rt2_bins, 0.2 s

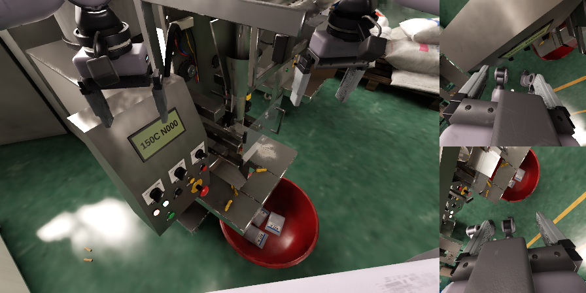R 479 -266 837, 0 0 -100, 0 -100 0, 94. L 457 112 837, 0 0 -100, 0 -100 0, 94. Camera 137 -10 1080, 67 -8 -73, -12 -99 0

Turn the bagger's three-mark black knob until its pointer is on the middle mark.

0 128 128 128 128 128 128 109 128 128 128 128 128 128 0
